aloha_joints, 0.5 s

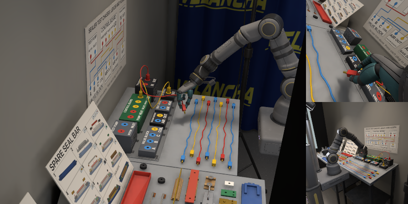R joints 12 22 -1 115 -109 -33 84, 508 7 85, 1 16 -99, 89 45 8, 4, tips 13 28 105, 13 50 105, 5 38 52. Torso joints 575. Base. Camera 341 1757 969, 15 -88 -44, -98 -19 3
[0.204, 0.390, -0.020, 2.002, -1.905, -0.571, 1.473, 0.05, 0.013, 0.028, 0.105, 0.013, 0.050, 0.105, 0.005, 0.038, 0.052, 0.575, 0.000, 0.000, 0.000]

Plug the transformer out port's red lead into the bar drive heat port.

[0.278, 0.287, -0.034, 2.072, -1.798, -0.385, 0.973, 0.00, 0.014, 0.038, 0.101, 0.015, 0.039, 0.102, 0.005, 0.038, 0.052, 0.575, 0.000, 0.000, 0.000]
